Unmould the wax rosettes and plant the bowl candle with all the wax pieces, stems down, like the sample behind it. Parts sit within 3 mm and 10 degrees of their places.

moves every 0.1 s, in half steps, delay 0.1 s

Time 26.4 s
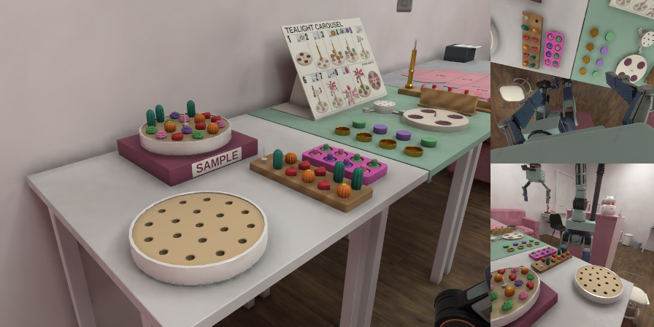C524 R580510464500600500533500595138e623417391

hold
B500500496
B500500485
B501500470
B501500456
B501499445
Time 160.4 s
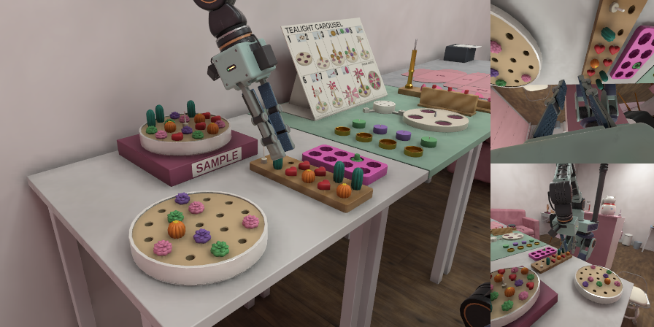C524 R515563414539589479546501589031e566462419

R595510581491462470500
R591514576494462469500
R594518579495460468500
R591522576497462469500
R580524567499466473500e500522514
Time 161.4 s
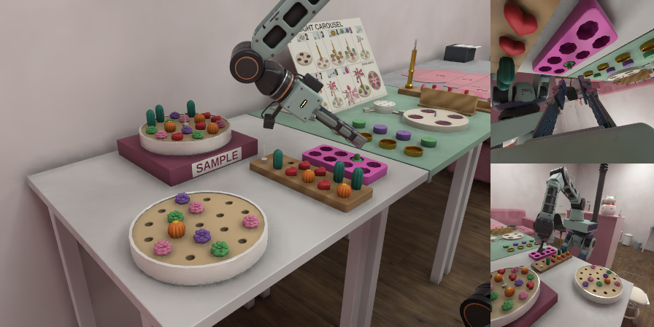C524 R557572450581558509489501599031e565474428

hold
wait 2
R500502500
hold
R500500500
hold
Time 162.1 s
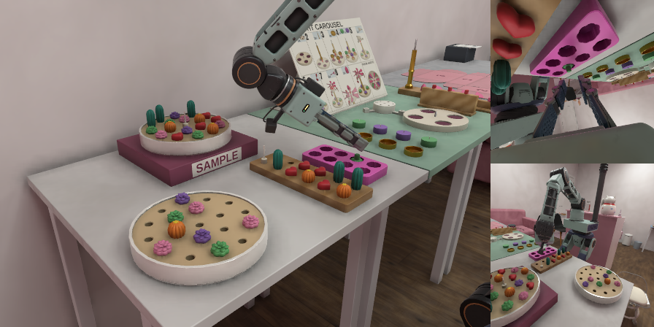C524 R558574451581558511487500599031e564475428

hold
R500512500501500498490
R500522500
R500526500
R500522500
R501518498
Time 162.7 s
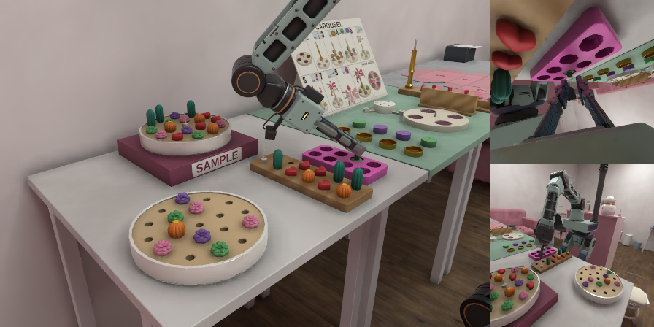C524 R558579451582557511487500599021e563478428

R498510499
R498504499
hold
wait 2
R500500500500500500488
hold
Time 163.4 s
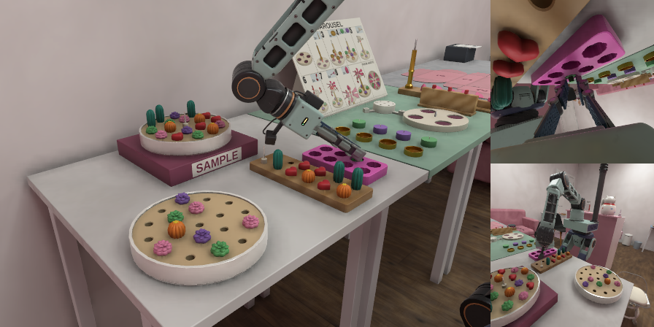C524 R558581451581557511487500599021e563480428

hold
hold
hold
R500500500500500500497
R500500500500500500504
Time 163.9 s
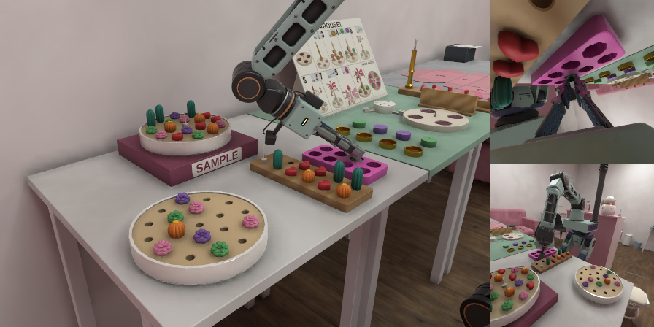C524 R558581451581557511487500599011e563480428

hold
hold
R500482500
R498462499499498502500
R492442487498494513500
R482436473496490527500
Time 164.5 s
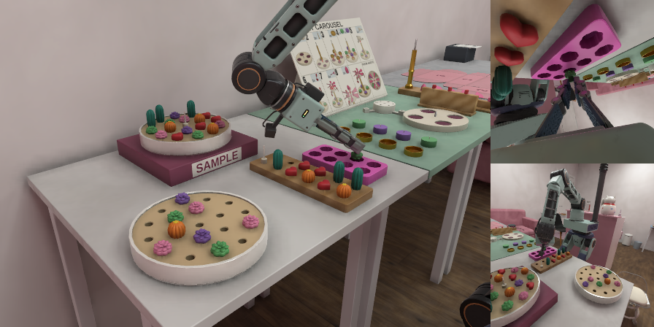C524 R558575450580559512485500599011e564477428

R470448458492486540500
R464466449489482548500
R462480445486480553500
R462490445483480554500
R464500449480480551500e579434498
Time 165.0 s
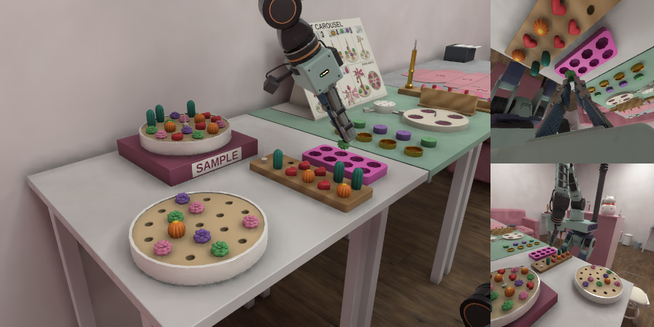C524 R550565439551585516471500596011e580447422

R463506448478480553500e577446504
R463510448477480552500
R463516448473480550500
R462524453472478549500
R461528454470478547500
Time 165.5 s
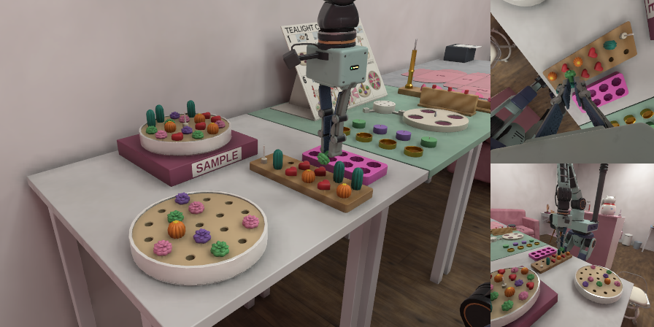C524 R540568423499600499451500587011e599434423

R462536453467480548500
R461542454466480547500
R462550460466482542500
R467552470472486534500
R477550480483490522500
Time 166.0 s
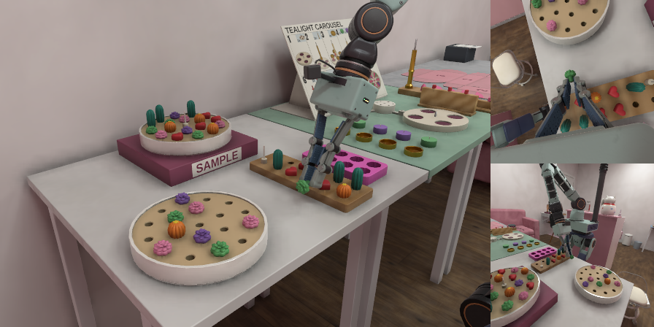C524 R530579410463587467435501576011e610448448

R490542490492496512500
R498528496
R500514500
hold
hold
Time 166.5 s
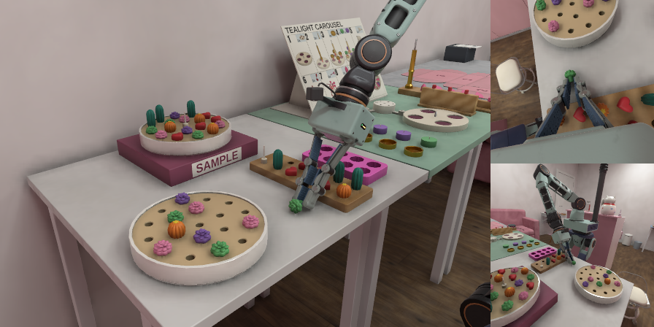C524 R528586408457582461432500574011e611464459

R502502501498500499526
hold
hold
hold
hold
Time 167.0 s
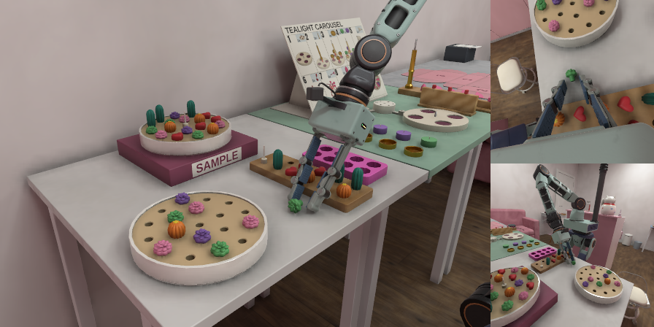C524 R528586408458582461432501574036e612464460

hold
R498498499
R498484499
R498466499504498498500
R498460496515498486500
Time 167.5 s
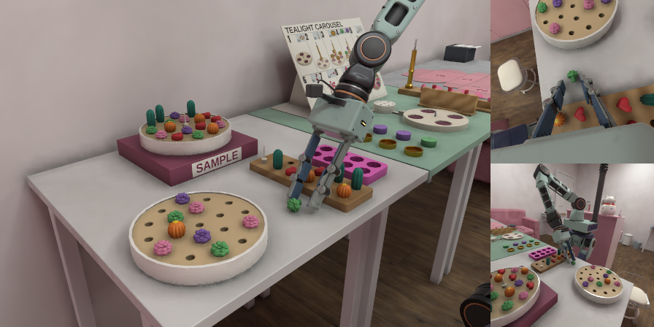C524 R528584408458582461432501574037e612463459

R494464491525500471500
R489474488534500460500
R487480487539500457500
R486484485540500455500e402466373
R485488487541500453500e406500393
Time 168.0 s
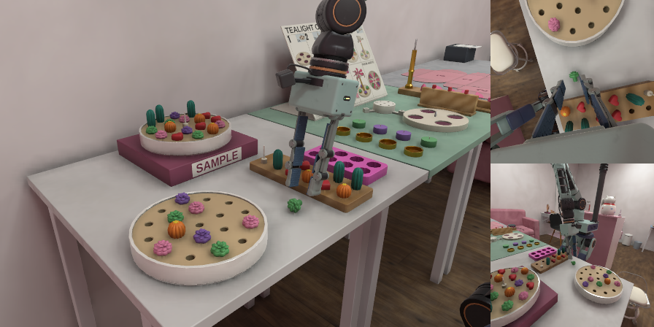C524 R526577406482597482432501573037e594442431

R488496489543500454500e404526406
R487500487543500454500
R486502488543500454500
R488508489542500456500
R491510489540498459500
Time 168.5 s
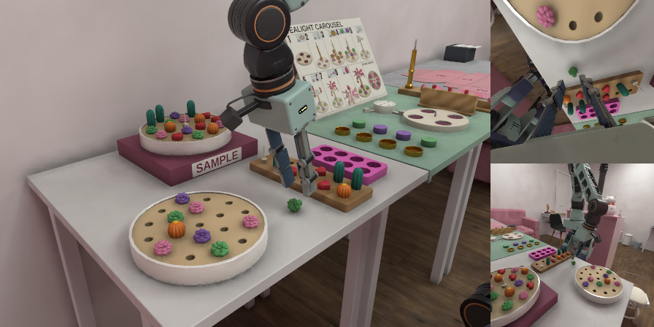C524 R522575403528593525432501574037e568450406

R492512490534498465500
R496512495526500472500
R497514498519500479500
R498512499511500488500
R498510499506500495500
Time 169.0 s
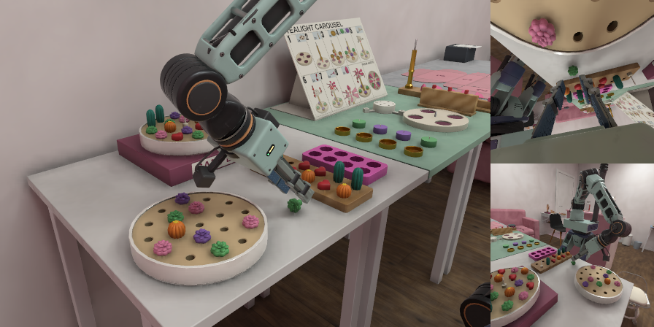C524 R520578401551573546432501574037e552473389

R500506500
hold
hold
hold
hold
R497510505500498500500
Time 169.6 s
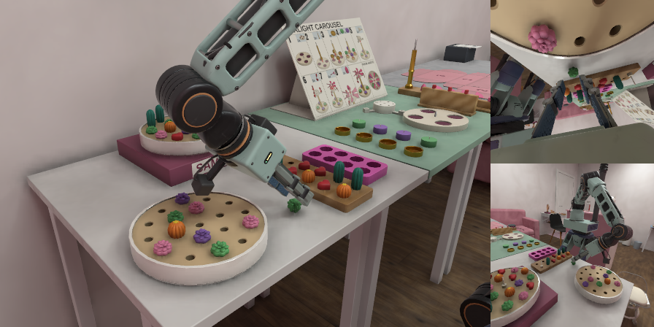C524 R520579401552571548432500574037e551477388

R493522507
R494528505
R498526503
R499518502500498500500
R500514500
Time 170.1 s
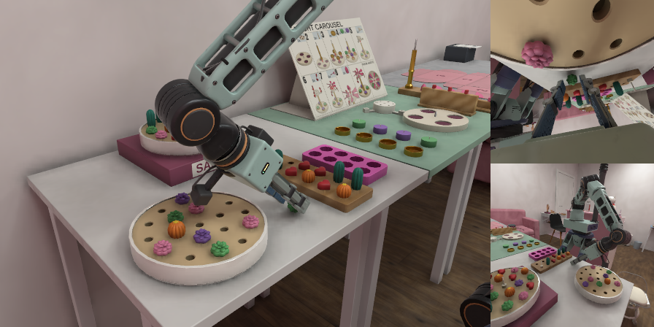C524 R519583402552571548432500573037e550481387

R500508500
R500506500
hold
hold
R500502500500500500483
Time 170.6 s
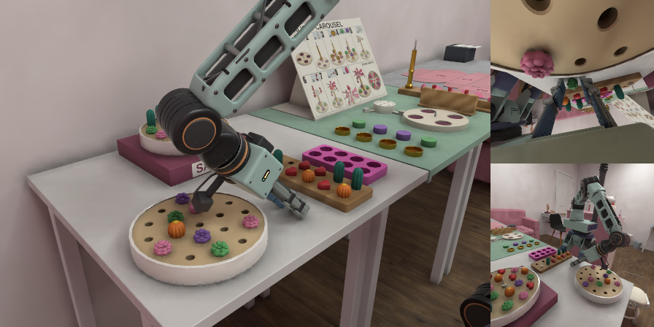C524 R519586402551571549431500573037e549483387

hold
hold
hold
hold
R501500498498500499494
hold
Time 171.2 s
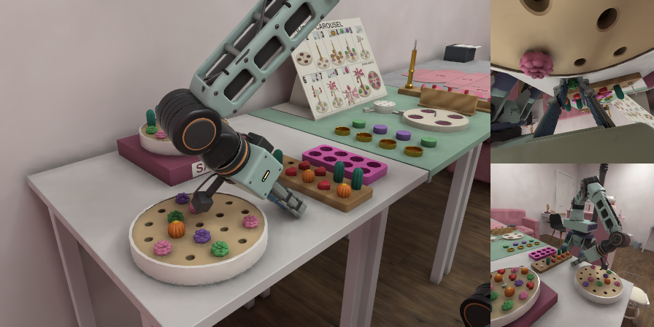C524 R518586402551571549431500572025e549483387

hold
R492486497498504503500
R485472494493508510500
R471462490485512519500
R458462484478518526500
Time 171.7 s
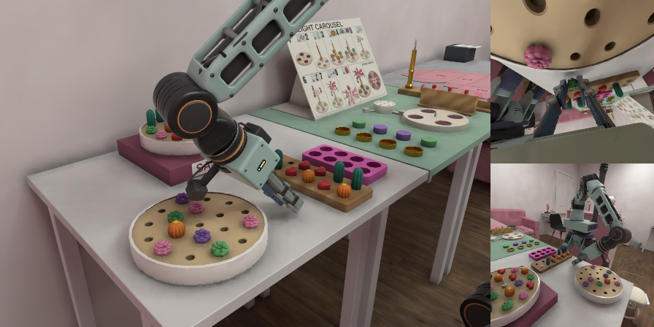C524 R517583401550573545433500574025e550480388

R448464477475524534500
R442468475474528538500
R439470473474528542500
R439474473474528545500
R440476471477528548500
